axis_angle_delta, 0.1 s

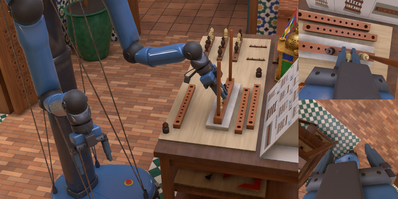R 416 -358 968, 27 -11 -96, -39 -92 0, 94. L 595 221 950, 51 15 -85, 27 -96 0, 17. Base. Camera 1208 -1061 1890, -51 66 -55, 82 56 -8

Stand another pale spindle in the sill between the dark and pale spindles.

right position: 0.0 0.0 0.0
left position: 0.1 0.1 -0.5; rotation: -0.16 0.99 0.00 1.8; gripper: 0.0
base: 0.0 0.0 0.0
